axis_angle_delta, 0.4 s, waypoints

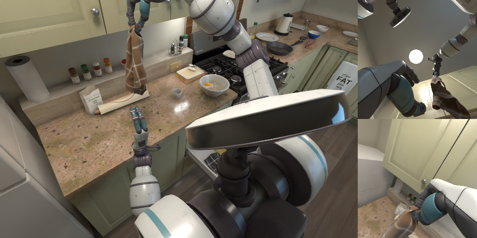R 735 -110 1517, 18 23 -96, 91 34 25, 0, tips 23 45 154, 29 63 154, 11 62 156. L 618 -2 1190, 80 -18 57, 56 -13 -82, 62, tips 21 -17 153, 30 -99 155, 6 -99 155. Base. Camera 6 254 1796, 54 -46 -71, -62 -79 4

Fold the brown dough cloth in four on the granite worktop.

right position: 0.0 0.0 -0.4; rotation: -0.04 -0.06 -1.00 8.0; thumb: 0.3 3.7 -1.6; index: 0.0 -2.2 -1.1; middle: -0.3 -1.3 -0.7
left position: 0.2 -0.5 0.2; rotation: -0.03 0.01 1.00 1.6; gripper: 6.2; thumb: 0.0 0.0 0.0; index: 0.0 0.0 0.0
base: 0.0 0.0 0.0
